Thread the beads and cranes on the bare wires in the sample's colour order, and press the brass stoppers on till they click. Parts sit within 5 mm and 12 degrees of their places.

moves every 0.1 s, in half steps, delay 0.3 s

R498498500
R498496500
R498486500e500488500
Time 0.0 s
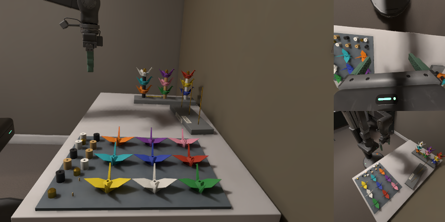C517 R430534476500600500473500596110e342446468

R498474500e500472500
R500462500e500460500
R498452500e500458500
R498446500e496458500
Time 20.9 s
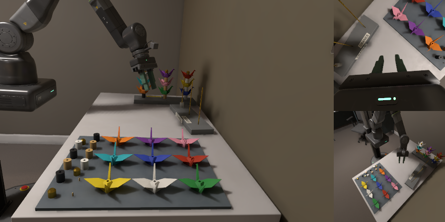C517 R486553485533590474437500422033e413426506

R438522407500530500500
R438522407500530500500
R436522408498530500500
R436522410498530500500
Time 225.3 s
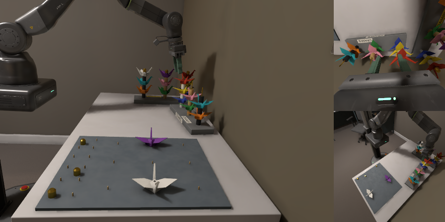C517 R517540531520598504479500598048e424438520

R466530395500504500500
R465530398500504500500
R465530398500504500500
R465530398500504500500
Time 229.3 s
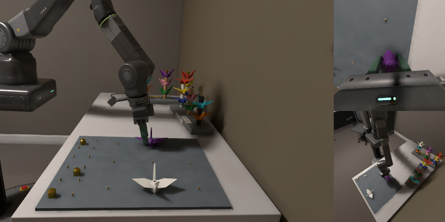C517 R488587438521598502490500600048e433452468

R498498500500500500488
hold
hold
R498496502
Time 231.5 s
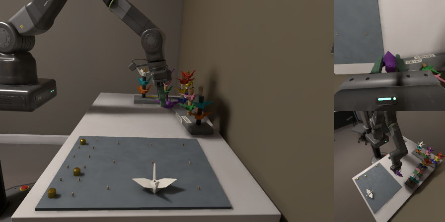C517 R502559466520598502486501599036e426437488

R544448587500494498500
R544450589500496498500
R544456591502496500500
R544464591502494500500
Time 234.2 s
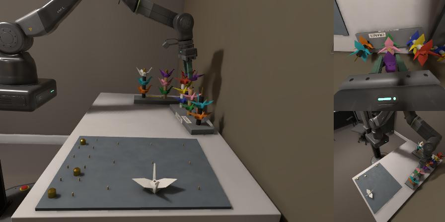C517 R528542516520598505477500597036e432446513

R498530498
R500528500
R498522500
R498514500
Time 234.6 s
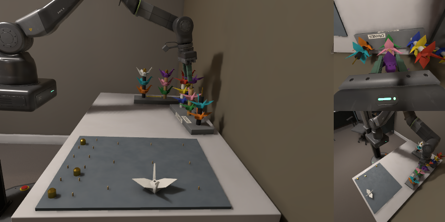C517 R528545516520598505477500597036e433447513

R498510498
hold
hold
hold
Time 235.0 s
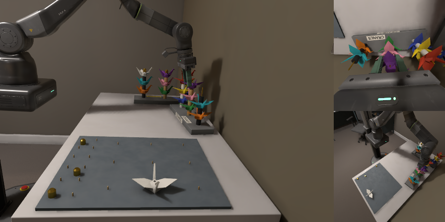C517 R528551516520598505477500597036e435450513

R498498500500500500512
hold
hold
hold
R498492498
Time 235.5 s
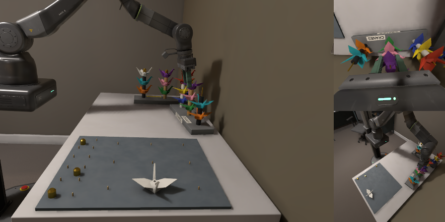C517 R528552516520598505477500597036e435450513

R498482498
R498464498
R498444496
R493440479
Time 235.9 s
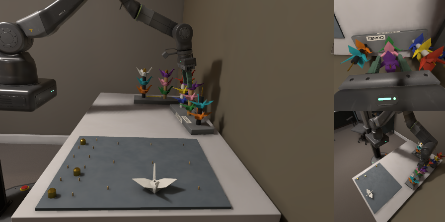C517 R528551516520598505477500597048e435450513

R485452449
R478474422500502500500
R473496405
R473512399500502500500
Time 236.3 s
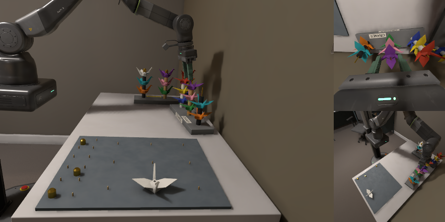C517 R528541514520598505477500597048e432445512

R472522397500504500500
R470522397500504500500
R470522397500504500500
R473522399
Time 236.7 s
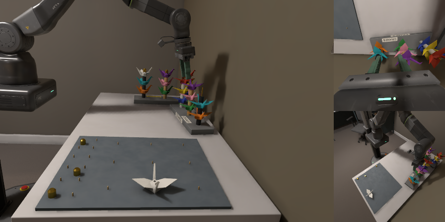C517 R523540495520598504478500598048e429440502

R473524399498504500500
R473522399
R471522399500504500500
R471522399
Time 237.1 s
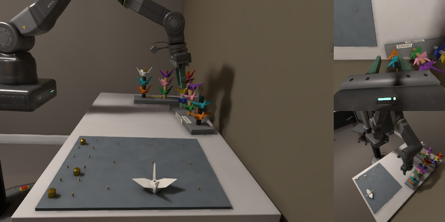C517 R517545473520598504481500598048e428440491

R473522399500502500500
R473522399498504500500
R471524399
R471522401500504500500
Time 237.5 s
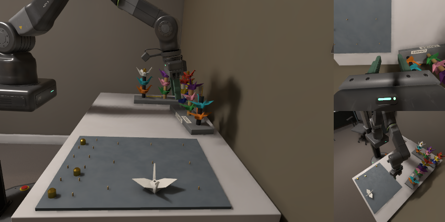C517 R512550451520598504483500599048e428441480

R473522401
R473522399500504498500
R473522399
R471522401498504500500
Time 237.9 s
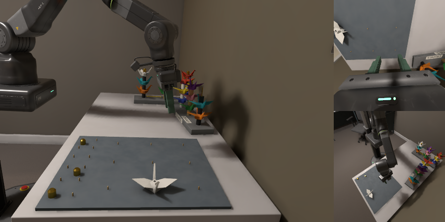C517 R506556429520598503486500599048e428446467

R471522401
R473522401498502500500
R473524401500504498500
R474526411
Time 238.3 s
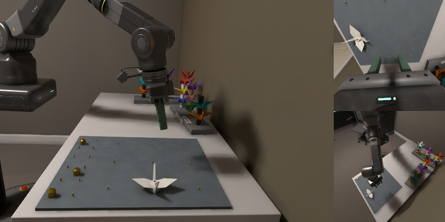C517 R500561407521598503488500599048e428452454

R478526426498502500500
R485526447
R490522467
R494518483
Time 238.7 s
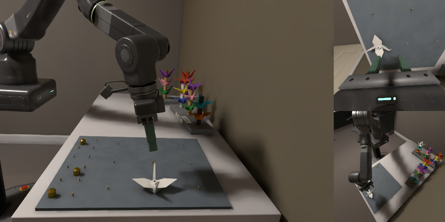C517 R495567385521598502490500600048e427462442

R495512493
R498506498
hold
hold
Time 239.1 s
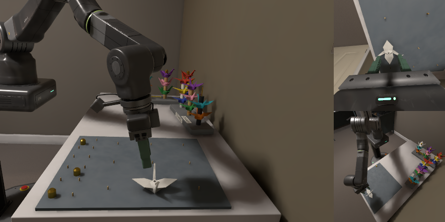C517 R493572377521598502491500600048e427468436

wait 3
R499498504
hold
hold
R498496502
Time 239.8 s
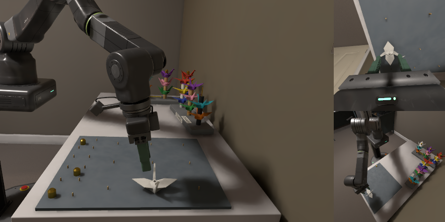C517 R493573376521598501491501600048e427469436

hold
R498498502
R498506500
R500514500
R500530498
R500542498
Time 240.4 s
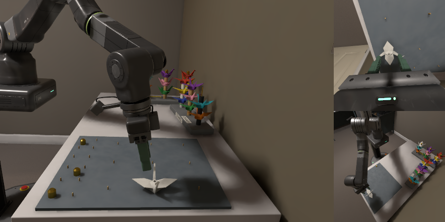C517 R493573377521598501491501600048e427469436

R498546500
R498538502
R498528502
R498520500
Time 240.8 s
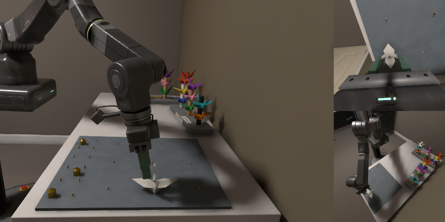C517 R493579376521598501491500600048e428473435

R498514500
R498508502
hold
R498498502
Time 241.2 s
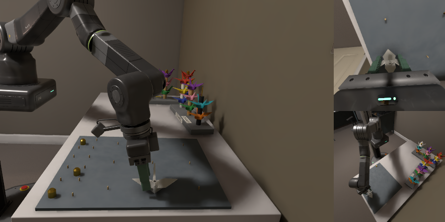C517 R493586376521598501491500600048e430478434

R498496500502500500487
hold
hold
hold
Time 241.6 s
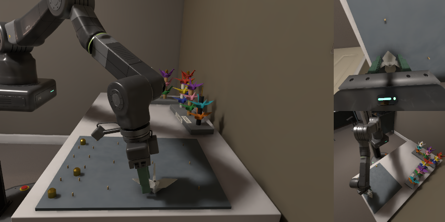C517 R493588376521598501491501600048e430479434

hold
R498498502
hold
hold
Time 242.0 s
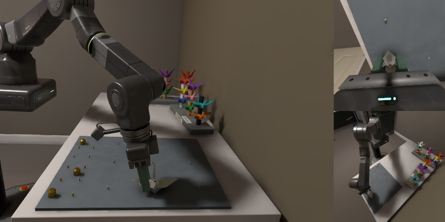C517 R493588376521598502491500600036e430479434

R498486502
R499472504
R504448514
R510432529
R519428554
R526436579500498500500
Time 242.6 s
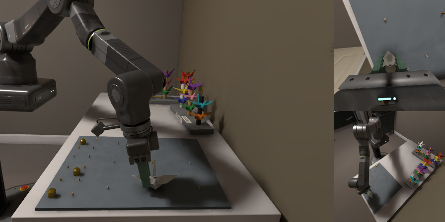C517 R493584377521598502491499600035e429477434

R532444595500496500500
R535452598500496500500
R537458598500496500500
R537460600500496500500
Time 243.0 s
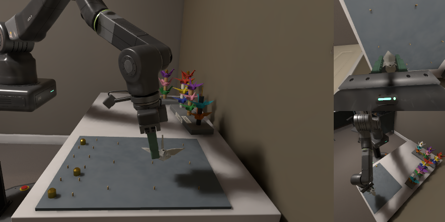C517 R498570389521598502490500599035e429465442

R535458600500496500500
R535458600500496500500
R535458600500496500500
R535460602500496500500
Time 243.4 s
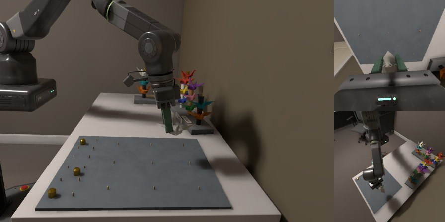C517 R507561411521598503487500599035e431456455

R535458600500496500500
R537458600500496500500
R537458600500496500500
R535460600502496500500
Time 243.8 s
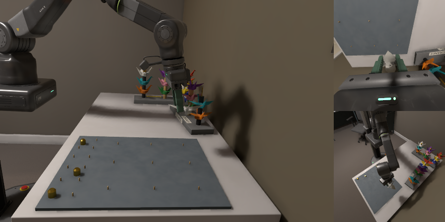C517 R515553432520598503484500599035e432449468

R535460600502496498500
R535460600500496498500
R537464600500496500500
R537470600500496500500
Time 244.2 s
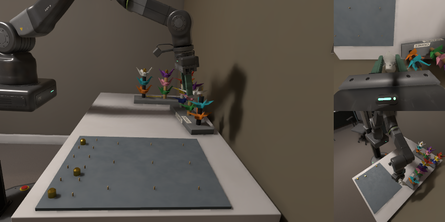C517 R523544453520598504481500598035e432446480

R532484591500496500500
R526494579
R519504556
R513508535
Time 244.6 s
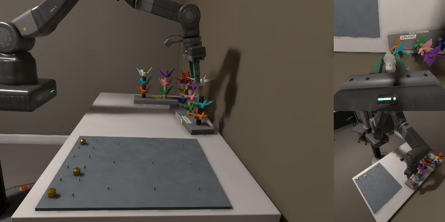C517 R531537475520598504479501598035e434447491

R504512516
R501510506
hold
hold
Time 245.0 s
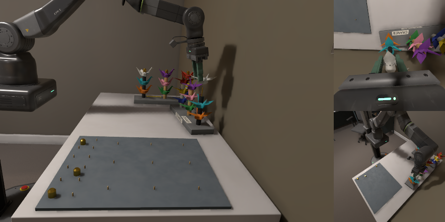C517 R535539486520598504478501598035e437450498

R498498500500498500500
hold
hold
hold
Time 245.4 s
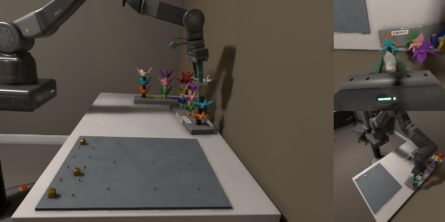C517 R535540486520598504478500597035e437451498

hold
R498498498
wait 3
R496504501
R496510499
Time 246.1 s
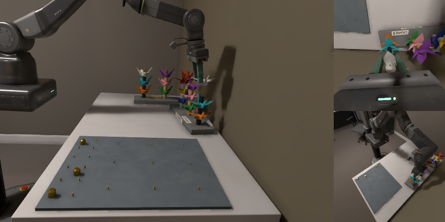C517 R536540486520598504477500597035e437451498

R496512499
R498512500
R498512500
R498514500
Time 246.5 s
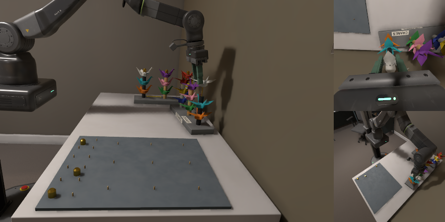C517 R535541486520598504477500597035e437451498

R498522500
R498530500
R498528500
R498522500
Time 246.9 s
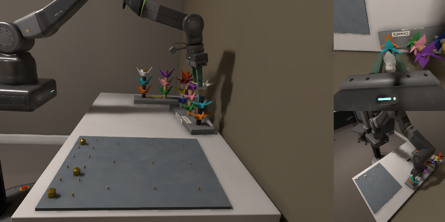C517 R535545486520598504477500597035e438452498

R498514500
R498510500
hold
hold
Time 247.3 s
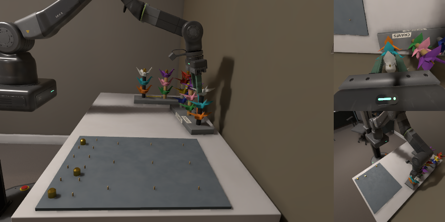C517 R535551486520598504477500597035e440455498

hold
R498498500500500500513
hold
hold
hold
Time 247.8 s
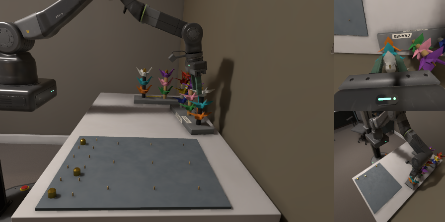C517 R535552486520598504477500597035e440456498

hold
hold
R498492500
R498480500
R496462499
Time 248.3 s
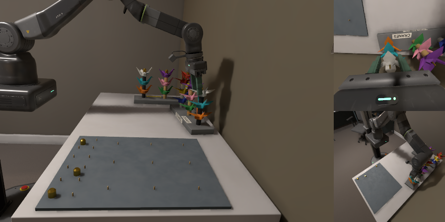C517 R535552486520598504477500597048e440456498

R492444497
R474442489
R448458474500498500500
R424482461500496502481
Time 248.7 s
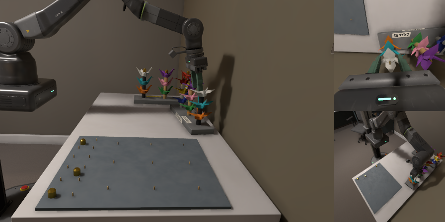C517 R535546485520598504477500597048e439454498

R411506455499494504500
R405524452499494506500
R403530450499492506500
R401532450497492506500
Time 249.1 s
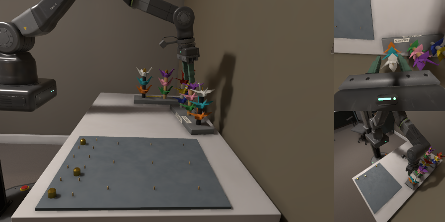C517 R523540479519598505475500597047e431443495

R401532450497492506500
R403532450499492506500
R403532450499492506500
R403532452497492508500
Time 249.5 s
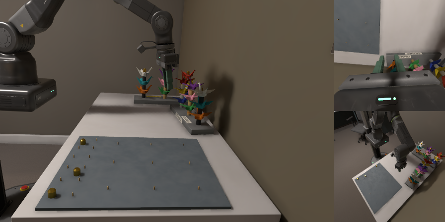C517 R502546468515599504470501595029e423434490

R403532452497492506500
R403532450497494506500
R403532450497494506500
R405532452497492506500
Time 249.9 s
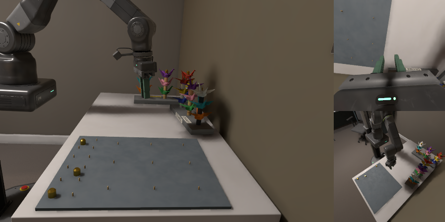C517 R482554458510599504464500593029e417429484

R403532452497492506500
R403532450497492506500
R405534450497492506500
R411536455497494506500
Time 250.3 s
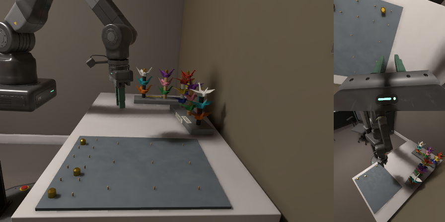C517 R461561447506600502459500591029e413427477

R425536463497494504500
R444532473
R463526483
R479520491
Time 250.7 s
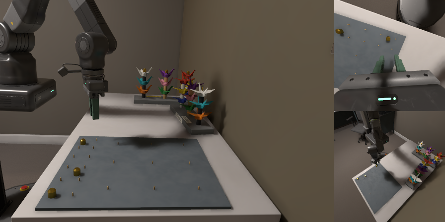C517 R442569436501600501454500589029e411428468

R490514497
R496508501
hold
hold
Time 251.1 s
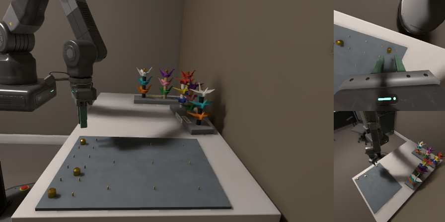C517 R435574433501600500453500588029e412431463

hold
hold
hold
R501498504
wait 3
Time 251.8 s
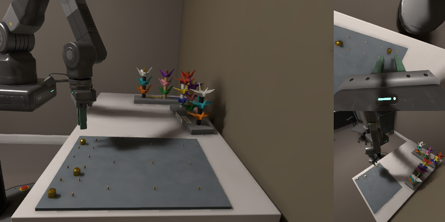C517 R435575433501600500453500588029e413431462

R498502502500496500500
R498506502500490500500
R498510500500482500500
R498510500500476500500
R498510500500472500500
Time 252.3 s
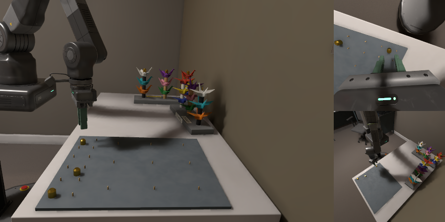C517 R435575433501600500452500588029e413432463

R498512502500470500500
R498512502500470500500
R498512500498468500500
R498510500498468500500
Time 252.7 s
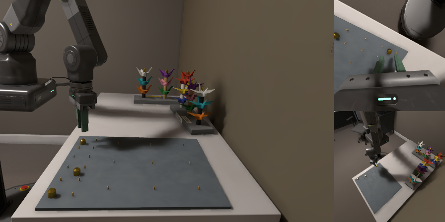C517 R435578433500600500438500579029e414433461

R498512502500472500500
R498520502500480500500
R498530500500486500500
R500532500
